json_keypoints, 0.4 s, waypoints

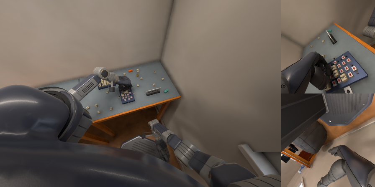R 108 -149 656, -73 -62 27, -19 -19 -96, 96, tips 15 -12 123, 21 106 124, 4 106 125, -13 107 122, -28 104 102. L 438 260 829, 1 0 -100, -65 76 -1, 0, tips 17 -40 106, 19 -51 108, 7 -44 69, -10 -41 61, -22 -40 55. Base. Camera 96 25 1438, 49 18 -86, 34 -94 0
{"right": {"points": [195.8, -73.7, 624.0, 118.8, -137.5, 712.1, 96.8, -159.8, 600.4], "thumb": [15.0, -12.0, 123.1], "index": [21.1, 105.7, 124.2], "middle": [4.0, 106.3, 125.3], "ring": [-12.5, 106.7, 121.6], "little": [-28.1, 104.4, 102.2]}, "left": {"points": [437.3, 259.7, 949.2, 431.7, 267.2, 829.2, 444.7, 252.0, 829.3], "thumb": [17.2, -39.7, 106.3], "index": [19.3, -50.6, 107.6], "middle": [6.7, -43.6, 68.7], "ring": [-9.8, -41.0, 61.0], "little": [-21.6, -40.1, 55.4]}, "base": [0.0, 0.0, 0.000]}

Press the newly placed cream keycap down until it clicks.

{"right": {"points": [195.4, -74.0, 624.1, 118.4, -137.9, 712.2, 96.4, -160.1, 600.5]}, "left": {"points": [436.9, 258.5, 927.1, 430.0, 266.3, 807.1, 443.0, 251.1, 807.0], "thumb": [18.2, -44.6, 104.0], "index": [20.3, -46.5, 105.3], "middle": [6.7, -43.6, 65.5], "ring": [-9.8, -42.1, 58.2], "little": [-20.6, -40.6, 53.8]}}
